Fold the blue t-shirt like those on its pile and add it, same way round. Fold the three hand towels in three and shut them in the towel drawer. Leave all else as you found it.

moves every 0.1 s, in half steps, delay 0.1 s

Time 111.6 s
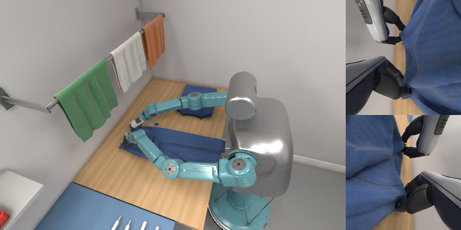C544 R420732464468584543415494447000t514536625i522551625m506551627e525683469 L409732426449584485538506408000t514466626i521452625m506450627e491694359

Ri497476487
hold
hold
R501500502 L499500498
R501494502 L501494497
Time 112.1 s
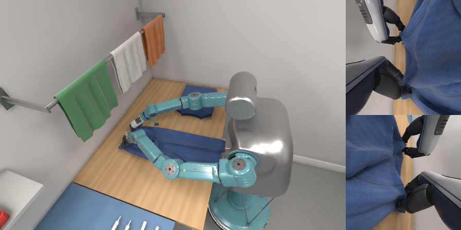C544 R421732464468585543415495447000t513536625i520552625m503551627e526683469 L410732426449584484538506408000t514466625i521451625m505450627e491694359

R503486501 L501484497
R504478499m503483490 L502478499
R504474499 L503474501
R502472499 L504472499
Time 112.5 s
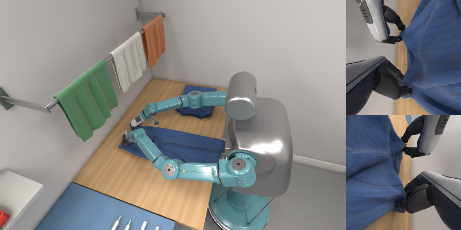C544 R421729464468585543415495447000t513537625i520552625m503551627e526682471 L410729426449584484538506408000t514466625i521451625m505450627e490693358

R502472499 L504472499
R504472499 L504472499
R504474501 L504472499
R504474499 L504474499
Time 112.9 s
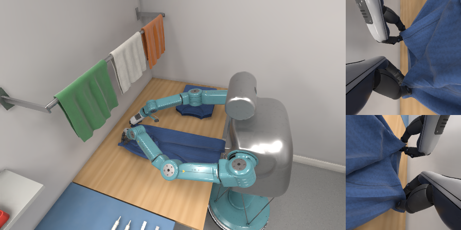C544 R422722464468585543415495447000t514537625i520552625m503551627e526679475 L411722426449584484538506408000t514466625i521451625m505450627e489691356

R502476499 L502478499
R502482499 L502482499
R502490499 L502490499
hold
